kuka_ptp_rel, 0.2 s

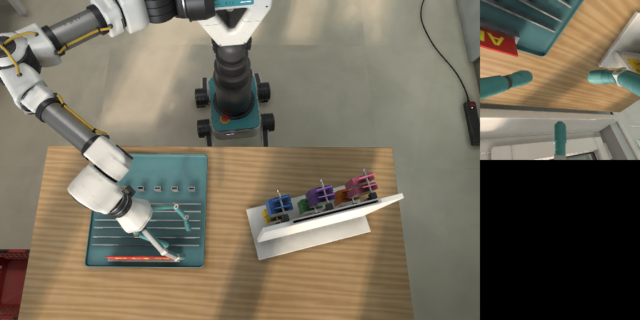R joints 116 61 -107 109 103 -51 -39, 684 -206 167, 37 47 -80, 0 86 51, 73, tips 0 -43 199, 37 21 199, -38 22 199. Torso joints 268. Base. Camera 773 -52 1139, -30 3 -95, 10 100 0

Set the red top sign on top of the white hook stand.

PTP_REL {A1 -0.92, A2 0.43, A3 0.83, A4 -2.77, A5 3.72, A6 -1.23, A7 -1.88}
GRIP(60.4)
SET_thumb({thumb_x 0.0, thumb_y 8.8, thumb_z 0.0})
SET_index({index_x -6.3, index_y -3.7, index_z -0.1})
SET_middle({middle_x 7.1, middle_y -4.0, middle_z 0.1})
